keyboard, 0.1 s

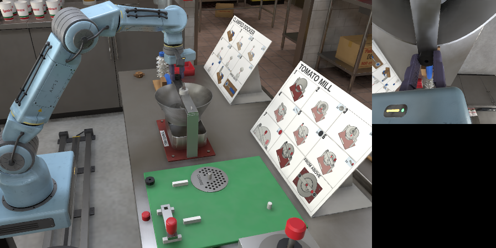R -41 469 1070, 0 100 0, -88 0 -47, 25. Base. Camera 660, 0 53 85, 100 0 0

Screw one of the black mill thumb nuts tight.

> w2 e11 x10
